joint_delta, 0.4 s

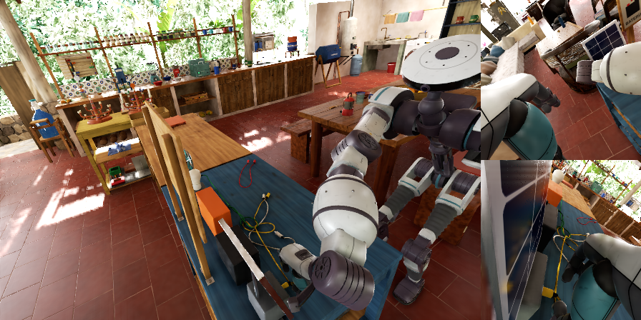R joints 131 -20 -122 23 -88 115 -44, 896 83 47, -1 -16 -99, -20 -97 15, 20, tips 24 29 135, 26 85 135, 9 54 92. L joints 117 59 -32 113 74 -113 39, 658 356 381, 0 0 -100, -100 0 0, 119, tips 21 14 152, 30 -130 154, 6 -130 154. Torso joints 276. Base. Camera 1156 395 676, -37 -79 -48, -87 48 -11

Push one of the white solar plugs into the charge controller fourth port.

R613597494778652500703498t500502498i500500500m500500500 L498502500501500502500500 T501 B500500500
